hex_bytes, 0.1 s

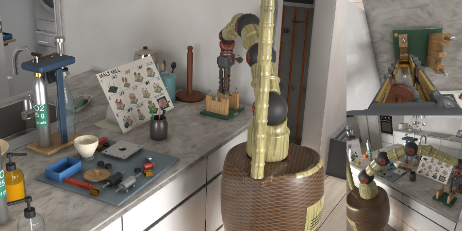R 272 877 2633, 0 100 0, -57 0 -82, 28. Base. Camera 990, 0 36 93, 100 0 0

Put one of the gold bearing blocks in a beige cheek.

7FF802820800800800D8C800800800
